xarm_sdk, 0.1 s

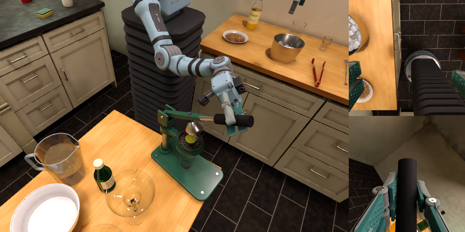R 597 -558 343, 51 -86 8, -55 -26 79, 25. L 553 213 354, 0 0 -100, 0 -100 0, 120. Camera 644 -900 702, -34 58 -74, 83 56 5
right.set_servo_cartesian([596.6, -557.7, 343.0, 84.5, -37.0, 34.3])
right.set_gripper_position(175)
left.set_servo_cartesian([552.5, 212.7, 353.8, -180.0, 0.1, 0.0])
left.set_gripper_position(850)

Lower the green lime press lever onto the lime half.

right.set_servo_cartesian([612.4, -560.6, 311.7, 92.5, -30.4, 30.3])
right.set_gripper_position(135)
left.set_servo_cartesian([551.4, 212.0, 354.2, -180.0, 0.1, 0.0])
